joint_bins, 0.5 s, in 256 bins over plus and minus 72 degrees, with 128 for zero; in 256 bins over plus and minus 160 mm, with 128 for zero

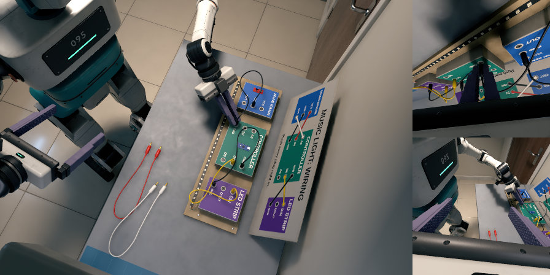R joints 54 64 -16 114 -39 90 -37, 314 -170 357, -15 86 -49, 99 16 -4, 128. L joints 39 52 -51 124 -151 70 -130, 541 197 72, 71 -14 -69, 19 98 0, 10. Torso joints 344. Camera 732 -214 1071, -21 28 -94, 78 63 2

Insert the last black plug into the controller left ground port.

128 128 128 128 128 128 128 255 127 128 127 126 127 126 128 0 128
